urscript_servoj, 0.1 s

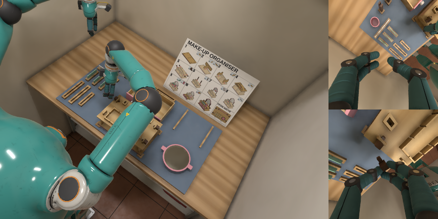R joints 131 34 -99 78 -50 84 18, 459 16 151, -27 -1 -96, -68 -71 19, 0, tips 0 -9 144, 12 14 147, -12 1 144. L joints 133 55 -83 61 -70 108 -104, 580 201 325, 0 1 -100, -78 -63 0, 16, tips 0 17 145, 12 -16 146, -12 -16 146. Torso joints 421. Base. Camera 21 -417 1020, 52 17 -84, 55 -81 17
servoj([2.2947, 0.6019, -1.7234, 1.3676, -0.8671, 1.4740, 0.3126]) # right
rq_move(255) # right
set_thumb([0.000, -0.009, 0.144]) # right
set_index([0.012, 0.014, 0.147]) # right
set_middle([-0.012, 0.001, 0.144]) # right
servoj([2.3174, 0.9645, -1.4408, 1.0598, -1.2271, 1.8854, -1.8176]) # left
rq_move(222) # left
set_thumb([0.000, 0.017, 0.145]) # left
set_index([0.012, -0.016, 0.146]) # left
set_middle([-0.012, -0.016, 0.146]) # left
set_torso([0.421])
set_base([0.000, 0.000, 0.0000])

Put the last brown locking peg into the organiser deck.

servoj([2.3228, 0.6702, -1.7531, 1.4740, -0.8172, 1.3752, 0.6317]) # right
set_thumb([0.000, -0.001, 0.141]) # right
set_index([0.012, 0.000, 0.141]) # right
set_middle([-0.012, -0.001, 0.143]) # right
servoj([2.3179, 0.9649, -1.4409, 1.0607, -1.2273, 1.8856, -1.8171]) # left
set_thumb([0.000, 0.016, 0.145]) # left
set_index([0.012, -0.015, 0.146]) # left
